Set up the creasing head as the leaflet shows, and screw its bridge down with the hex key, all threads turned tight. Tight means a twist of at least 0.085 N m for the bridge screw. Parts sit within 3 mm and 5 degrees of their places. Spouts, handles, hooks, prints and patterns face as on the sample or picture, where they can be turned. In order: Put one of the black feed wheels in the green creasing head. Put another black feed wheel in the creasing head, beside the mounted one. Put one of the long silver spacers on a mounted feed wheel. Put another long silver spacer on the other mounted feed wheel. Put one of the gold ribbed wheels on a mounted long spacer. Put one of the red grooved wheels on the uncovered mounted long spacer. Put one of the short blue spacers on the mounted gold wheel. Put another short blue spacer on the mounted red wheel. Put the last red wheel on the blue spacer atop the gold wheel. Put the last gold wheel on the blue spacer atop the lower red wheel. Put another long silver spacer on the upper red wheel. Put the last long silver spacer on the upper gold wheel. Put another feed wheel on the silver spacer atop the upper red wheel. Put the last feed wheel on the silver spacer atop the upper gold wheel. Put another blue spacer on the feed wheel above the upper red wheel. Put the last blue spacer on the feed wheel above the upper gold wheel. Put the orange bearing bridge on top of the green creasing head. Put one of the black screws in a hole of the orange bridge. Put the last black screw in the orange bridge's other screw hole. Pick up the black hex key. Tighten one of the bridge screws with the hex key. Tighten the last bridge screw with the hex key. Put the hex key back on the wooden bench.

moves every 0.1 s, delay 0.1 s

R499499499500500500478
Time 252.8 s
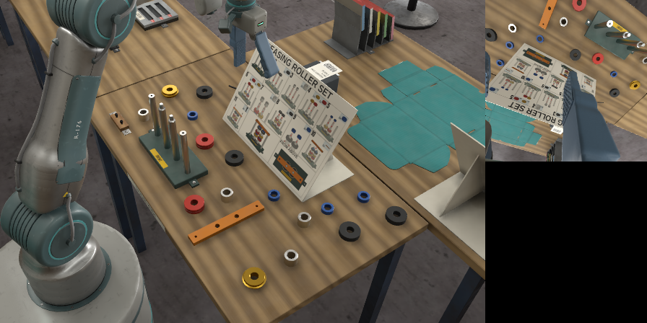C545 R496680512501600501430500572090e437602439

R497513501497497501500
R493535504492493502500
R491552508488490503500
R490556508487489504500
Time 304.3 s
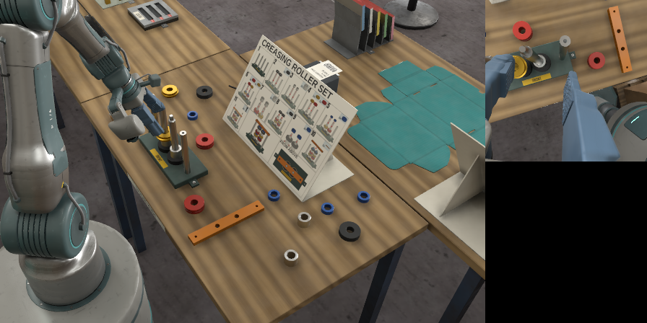C545 R444728502538593504498505400068e410597439

R534502447499524507500
R531505450498524507500
R528511455498522506500
R521525466498515503500
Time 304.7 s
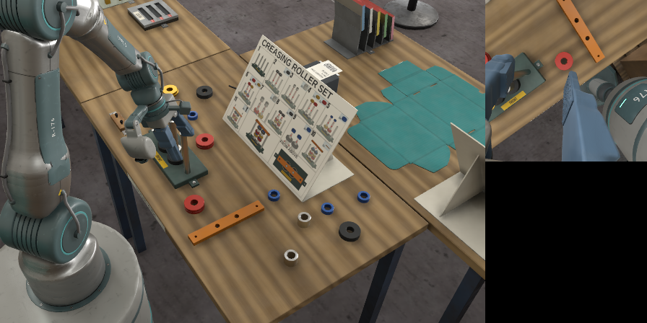C545 R458730481525596492463502407068e417595431

R513539479498507501500
R505551491
R501557497500500499500
R499553499
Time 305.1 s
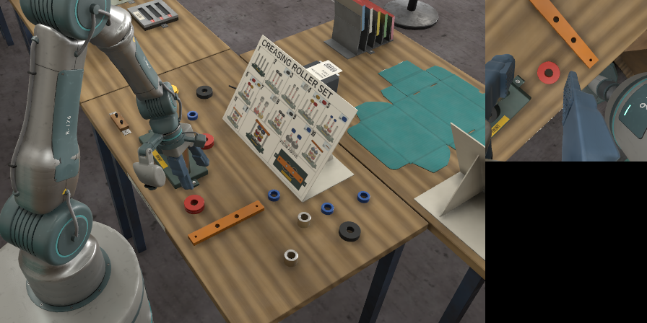C545 R463749473522597488454499411068e427600441

R498543498
R498524498
R499507499
hold
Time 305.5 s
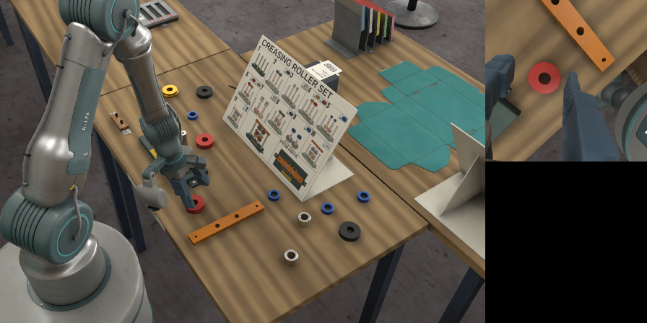C545 R463765473523597488454500411068e435611456

hold
R500509500
R500519501
R500521501
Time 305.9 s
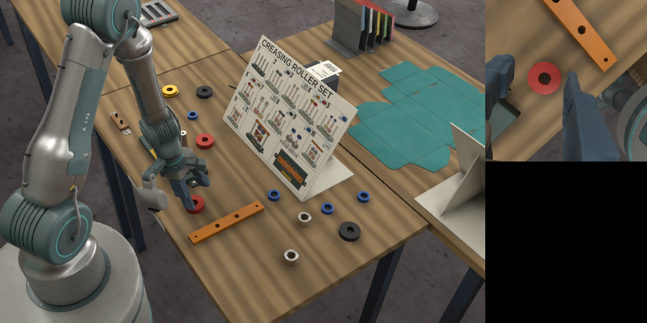C545 R463767473523597488454500411068e436612457

R500516500
R500511498
R500506498
R500503498
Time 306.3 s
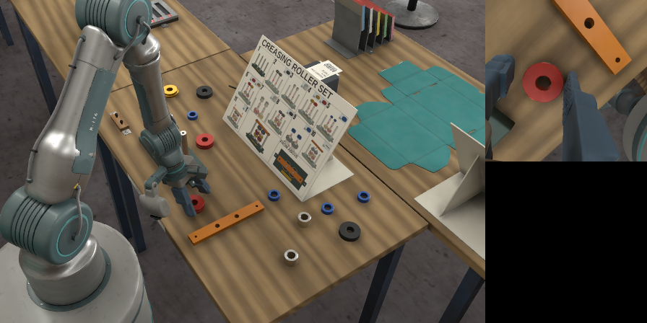C545 R463774474523597488454500411068e439619464

R500501499500500500479
hold
hold
hold
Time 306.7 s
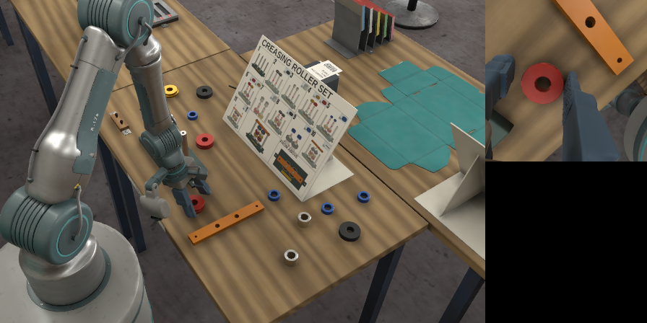C545 R463775474523597488454500411062e439620464

hold
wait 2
R499499499500500500490
hold
hold
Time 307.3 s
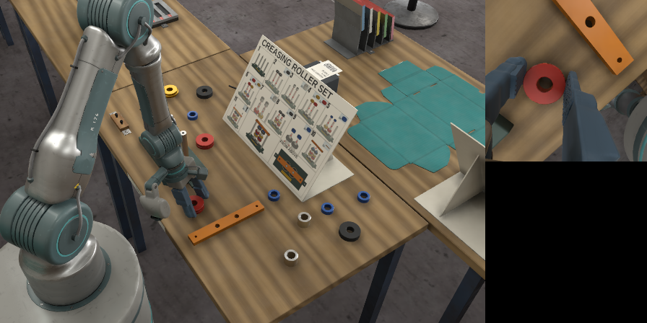C545 R463775474523597488454500411054e439620464

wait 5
R499499498
hold
hold
hold
R500475499
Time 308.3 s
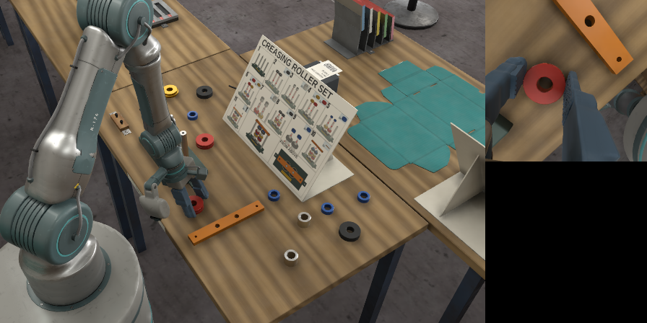C545 R463775473523597488454500411054e439620464

R500451499
R499441498
R499443498
R499444501
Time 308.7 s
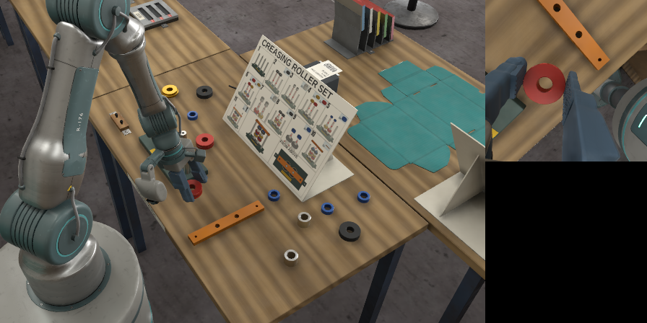C545 R463755473523597489454500411054e432607451

R498447505500501500500
R493456516500506500500
R488465528500511501500
R483475540500514501500
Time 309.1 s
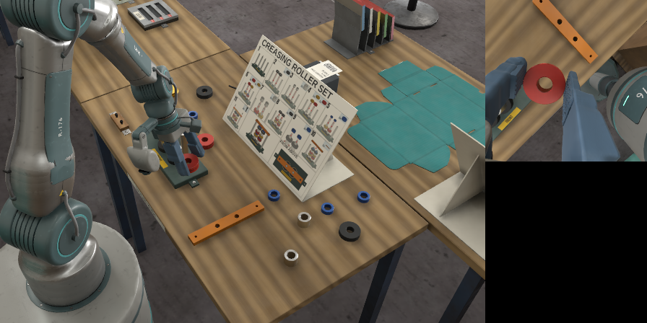C545 R461735478522597487449500414054e422597435

R480481547500516500500
R478484549500517500500
R478483549501517500500
R478483548501517500500
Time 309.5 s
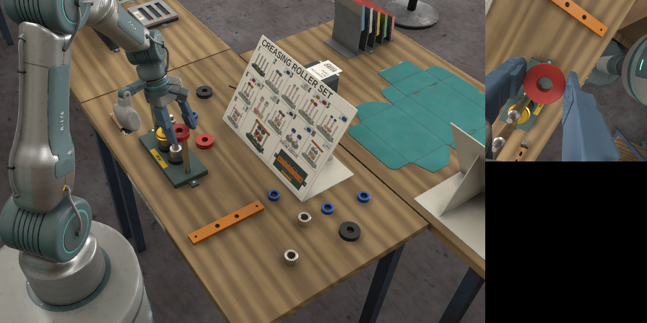C545 R452727498518597482430499429054e419600442

R480486546500516500500
R485498534500512500500
R491509520501507500500
R496509507
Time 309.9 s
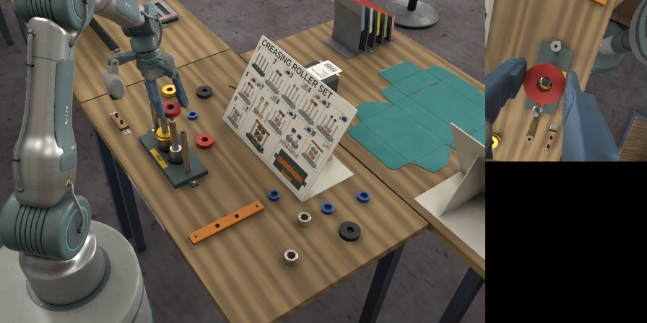C545 R444724516514596478417499445054e418606454

hold
hold
R501498499
R501499499
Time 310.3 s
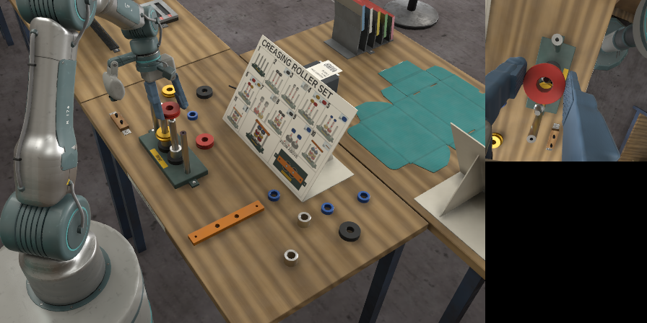C545 R444726517514597479416500446054e418607456

R501503499
R501508498
R501515498
R501521498
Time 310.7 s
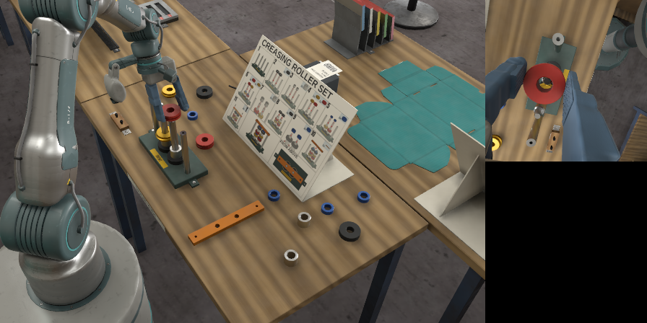C545 R444728517514597478416500446054e418608457

R500527498
R500532499
R500534499
R500533499
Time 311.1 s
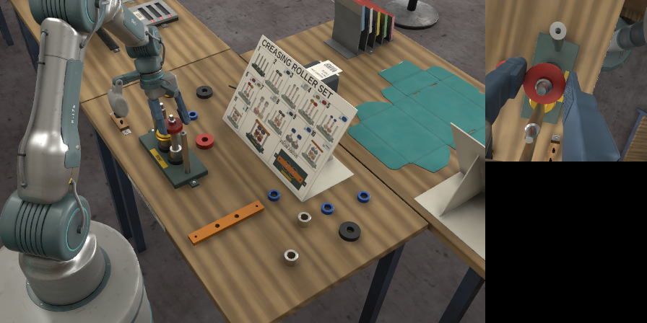C545 R444742517514597478416500446054e420613463

R500530498
R500526498
R500516498
R500507499500501500510
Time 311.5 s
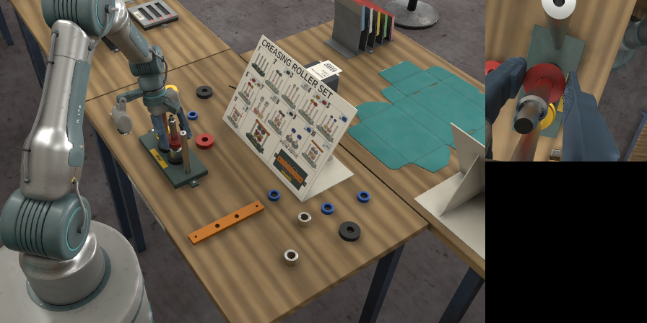C545 R444754517514597478416500446054e421619470

R500500499500500500507
hold
hold
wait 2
R499498498
